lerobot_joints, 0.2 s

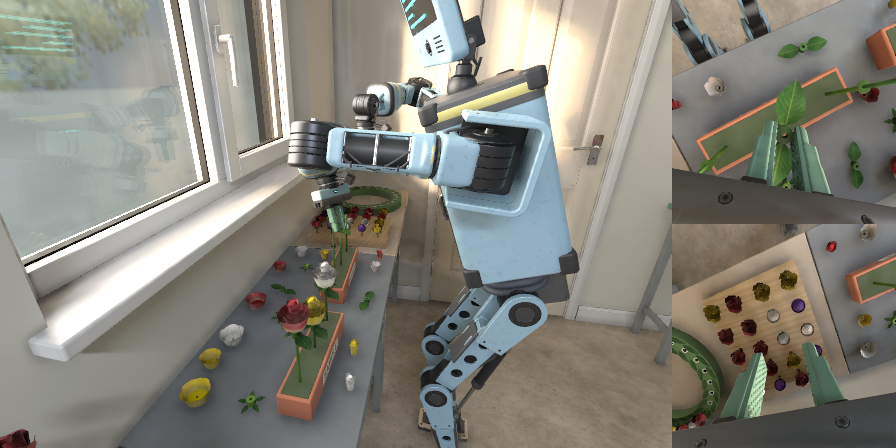R joints 145 59 -116 129 -73 84 -107, 366 -261 309, -1 -1 -100, 15 99 -1, 36. L joints 116 10 -108 93 109 -87 43, 391 37 184, -27 21 -94, 60 80 0, 15. Torso joints 463. Base. Camera 135 946 590, 26 -89 -39, -96 -27 -3
{"right_j1.pos": 145.1, "right_j2.pos": 58.9, "right_j3.pos": -116.2, "right_j4.pos": 128.5, "right_j5.pos": -72.8, "right_j6.pos": 83.8, "right_j7.pos": -107.1, "right_grip.pos": 33, "left_j1.pos": 115.6, "left_j2.pos": 9.9, "left_j3.pos": -108.1, "left_j4.pos": 93.5, "left_j5.pos": 109.1, "left_j6.pos": -87.1, "left_j7.pos": 42.6, "left_grip.pos": 14, "t1.pos": 462.8, "forward.pos": 0.0, "left.pos": 0.0, "turn_left.pos": 0.0}

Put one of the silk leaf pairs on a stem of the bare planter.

{"right_j1.pos": 145.1, "right_j2.pos": 58.9, "right_j3.pos": -116.2, "right_j4.pos": 128.5, "right_j5.pos": -72.8, "right_j6.pos": 83.8, "right_j7.pos": -107.1, "right_grip.pos": 33, "left_j1.pos": 114.8, "left_j2.pos": 9.5, "left_j3.pos": -108.4, "left_j4.pos": 93.2, "left_j5.pos": 108.4, "left_j6.pos": -86.7, "left_j7.pos": 42.7, "left_grip.pos": 10, "t1.pos": 462.8, "forward.pos": 0.1, "left.pos": -0.1, "turn_left.pos": 0.0}
